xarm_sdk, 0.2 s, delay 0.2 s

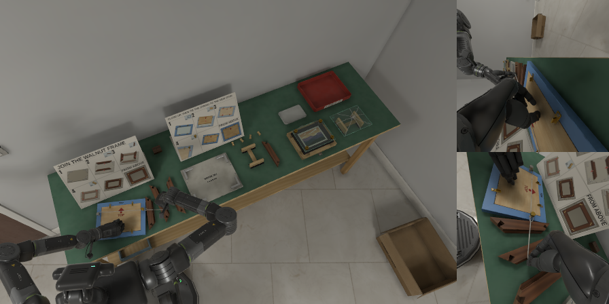R 362 -305 38, -16 -14 -98, 72 66 -21, 0, tips 15 43 125, 17 52 126, 6 45 63, -10 42 56, -22 42 51. L 387 -43 27, 58 -30 -76, 46 89 0, 5, tips 15 -33 124, 15 -62 125, 6 -44 75, -10 -40 66, -21 -39 59. Base. Camera -244 -359 1709, 41 -21 -89, -43 -90 1
right.set_servo_cartesian([362.2, -305.2, 37.9, -167.8, -0.4, 132.3])
right.set_gripper_position(0)
right.move_thumb(14.5, 43.0, 125.5)
right.move_index(16.5, 52.4, 125.9)
right.move_middle(6.2, 44.8, 63.0)
right.move_ring(-10.0, 42.5, 56.1)
right.move_little(-21.8, 41.8, 51.1)
left.set_servo_cartesian([386.5, -43.4, 27.2, -180.0, 40.8, 152.9])
left.set_gripper_position(45)
left.move_thumb(14.5, -32.9, 124.5)
left.move_index(15.3, -62.0, 125.3)
left.move_middle(5.9, -44.0, 74.6)
left.move_ring(-9.7, -39.9, 65.8)
left.move_little(-21.4, -38.7, 59.2)
base.move(0.0, 0.0, 0.0)

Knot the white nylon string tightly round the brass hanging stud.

right.set_servo_cartesian([358.3, -315.8, 36.9, -167.7, -0.4, 132.3])
right.set_gripper_position(4)
right.move_thumb(16.2, 57.8, 120.5)
right.move_index(19.1, 37.3, 120.4)
right.move_middle(6.2, 44.2, 63.3)
right.move_ring(-10.4, 42.5, 55.8)
right.move_little(-21.1, 41.0, 51.4)
left.set_servo_cartesian([386.3, -42.8, 18.7, -180.2, 40.1, 152.8])
left.set_gripper_position(75)
left.move_thumb(17.6, -31.8, 125.0)
left.move_index(15.4, -66.8, 126.4)
left.move_middle(5.8, -43.8, 74.5)
left.move_ring(-9.6, -40.0, 65.4)
left.move_little(-21.0, -38.7, 59.1)
base.move(0.0, -0.1, 0.0)
